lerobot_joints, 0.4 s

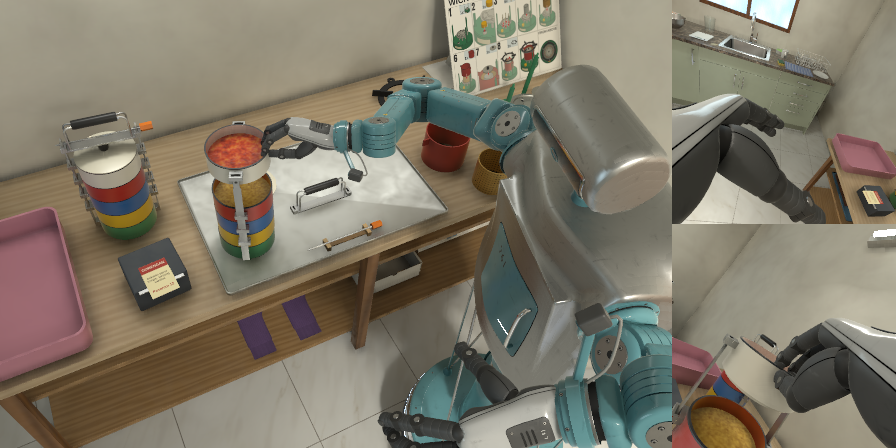R joints 51 61 -37 134 2 -79 75, 563 -317 296, 71 -11 -70, 66 -27 70, 0, tips 18 52 116, 24 63 124, 3 61 126. L joints 31 112 23 112 113 -61 92, 436 317 545, 44 -72 -54, -82 -57 10, 96, tips 15 12 123, 21 -106 124, 4 -106 125. Torso joints 273. Base. Camera 596 560 1137, -12 -62 -77, -99 15 4
{"right_j1.pos": 50.5, "right_j2.pos": 61.2, "right_j3.pos": -37.4, "right_j4.pos": 134.0, "right_j5.pos": 2.0, "right_j6.pos": -79.4, "right_j7.pos": 74.6, "right_grip.pos": 0, "right_thumb_x.pos": 17.9, "right_thumb_y.pos": 52.2, "right_thumb_z.pos": 115.7, "right_index_x.pos": 24.0, "right_index_y.pos": 62.6, "right_index_z.pos": 124.4, "right_middle_x.pos": 3.5, "right_middle_y.pos": 61.3, "right_middle_z.pos": 126.2, "left_j1.pos": 30.7, "left_j2.pos": 111.7, "left_j3.pos": 22.8, "left_j4.pos": 112.4, "left_j5.pos": 113.2, "left_j6.pos": -61.5, "left_j7.pos": 92.0, "left_grip.pos": 100, "left_thumb_x.pos": 15.1, "left_thumb_y.pos": 11.9, "left_thumb_z.pos": 123.1, "left_index_x.pos": 21.2, "left_index_y.pos": -105.6, "left_index_z.pos": 124.3, "left_middle_x.pos": 4.1, "left_middle_y.pos": -106.2, "left_middle_z.pos": 125.3, "t1.pos": 272.7, "forward.pos": 0.0, "left.pos": 0.0, "turn_left.pos": 0.0}

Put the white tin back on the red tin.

{"right_j1.pos": 49.2, "right_j2.pos": 61.2, "right_j3.pos": -37.7, "right_j4.pos": 134.0, "right_j5.pos": 0.3, "right_j6.pos": -78.7, "right_j7.pos": 75.4, "right_grip.pos": 0, "right_thumb_x.pos": 20.5, "right_thumb_y.pos": 65.5, "right_thumb_z.pos": 108.2, "right_index_x.pos": 22.1, "right_index_y.pos": 50.1, "right_index_z.pos": 119.7, "right_middle_x.pos": 3.9, "right_middle_y.pos": 52.7, "right_middle_z.pos": 121.9, "left_j1.pos": 30.8, "left_j2.pos": 111.6, "left_j3.pos": 22.7, "left_j4.pos": 112.4, "left_j5.pos": 113.2, "left_j6.pos": -61.6, "left_j7.pos": 92.0, "left_grip.pos": 100, "left_thumb_x.pos": 15.1, "left_thumb_y.pos": 11.9, "left_thumb_z.pos": 123.1, "left_index_x.pos": 21.2, "left_index_y.pos": -105.6, "left_index_z.pos": 124.3, "left_middle_x.pos": 4.1, "left_middle_y.pos": -106.1, "left_middle_z.pos": 125.3, "t1.pos": 272.9, "forward.pos": -0.1, "left.pos": 0.0, "turn_left.pos": 0.0}
